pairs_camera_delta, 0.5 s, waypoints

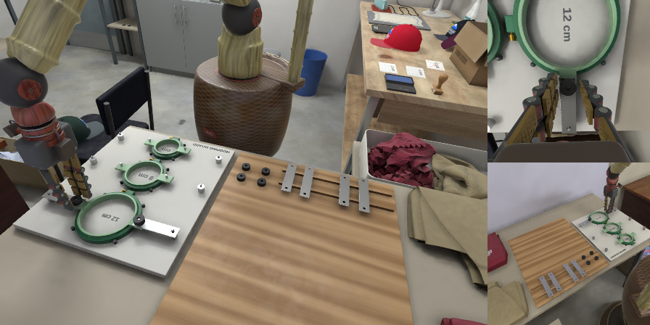R -396 78 657, -5 77 64, -27 61 -75, 33. Base. Camera 559, 4 -77 -64

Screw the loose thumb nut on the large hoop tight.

position x=+0 y=+0 z=+0 rotation rx=+0.1 ry=+0.0 rz=+0.0 grip=-18 | base forward=+0 left=+0 turn_left=+0.0
